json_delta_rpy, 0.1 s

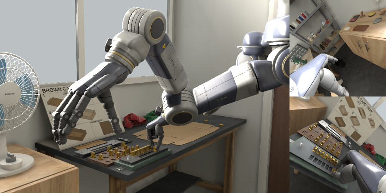R 461 -159 46, -2 0 -100, 84 -54 -1, 1, tips 15 35 124, 16 56 125, 7 45 63, -10 42 56, -22 42 51. L 522 457 263, 0 0 -100, -77 -64 0, 96, tips 15 12 123, 21 -106 124, 4 -106 125, -13 -107 122, -28 -104 102. Base. Camera 337 976 406, 15 -98 -13, -99 -15 1

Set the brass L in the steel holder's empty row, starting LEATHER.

{"right": {"position": {"x": 0.0, "y": 0.0, "z": -0.6}, "grip": 0.00, "thumb": {"thumb_x": -0.5, "thumb_y": -4.5, "thumb_z": 1.5}, "index": {"index_x": -0.5, "index_y": 4.6, "index_z": 1.5}}}
